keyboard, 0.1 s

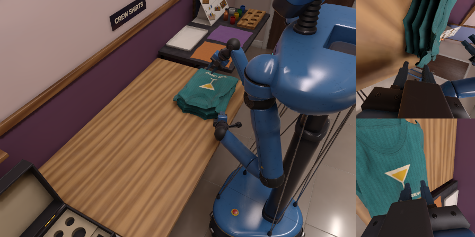R 163 939 1360, -48 85 23, -75 -53 40, 26. L 212 1085 1104, 14 37 92, 6 -93 37, 36. Base. Camera 1144, -2 70 71, 100 3 0

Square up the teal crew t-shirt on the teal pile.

L> w2
